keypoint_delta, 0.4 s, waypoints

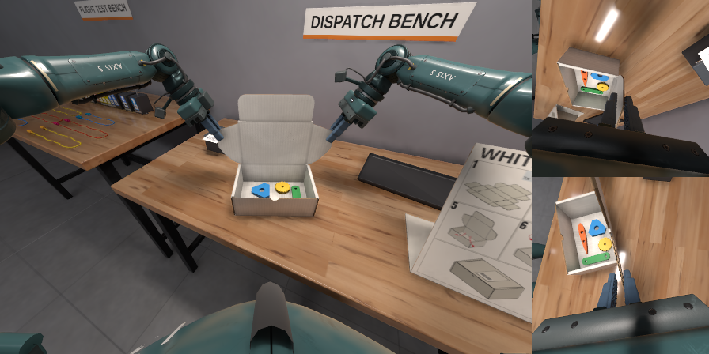R 192 247 482, -47 88 7, 6 -4 100, 13. L -139 244 488, 48 87 8, -4 -7 100, 13. Base. Head 1 40. Camera 1214, 0 64 76, 100 0 0

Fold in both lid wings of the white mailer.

R498500495500500514501502489 L501500495500501490502498515 B500500500 E500500
